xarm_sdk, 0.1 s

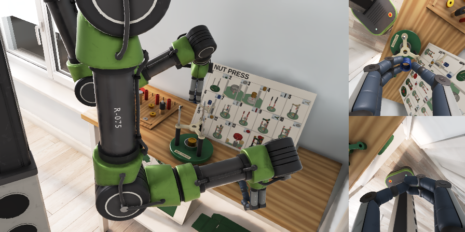R 422 -256 119, 0 0 -100, -28 -96 0, 0, tips 0 -4 128, 12 3 131, -12 5 130. L 502 123 238, 0 1 -100, 69 73 1, 15, tips 0 16 145, 12 -16 146, -12 -16 147. Base. Camera -89 -629 770, 47 70 -55, 85 -52 7
right.set_servo_cartesian([422.1, -255.6, 119.2, -179.8, -0.1, -16.5])
right.set_gripper_position(0)
right.move_thumb(0.0, -4.3, 128.2)
right.move_index(11.5, 3.5, 130.6)
right.move_middle(-11.5, 5.3, 130.4)
left.set_servo_cartesian([501.9, 123.2, 237.5, 179.7, -0.5, 136.6])
left.set_gripper_position(103)
left.move_thumb(0.0, 16.5, 144.7)
left.move_index(11.5, -16.3, 146.2)
left.move_middle(-11.5, -15.6, 146.5)
base.move(0.0, 0.0, 0.0)

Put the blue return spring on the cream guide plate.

right.set_servo_cartesian([421.9, -255.4, 119.3, -179.7, -0.1, -16.5])
right.move_thumb(0.0, -3.8, 128.1)
right.move_index(11.5, 3.6, 129.6)
right.move_middle(-11.5, 4.8, 130.1)
left.set_servo_cartesian([503.8, 114.7, 207.8, 180.0, -0.3, 135.4])
left.set_gripper_position(4)
left.move_thumb(0.0, 9.2, 142.2)
left.move_index(11.5, -10.7, 144.2)
left.move_middle(-11.5, -8.8, 144.4)
base.move(0.0, -0.1, 0.0)
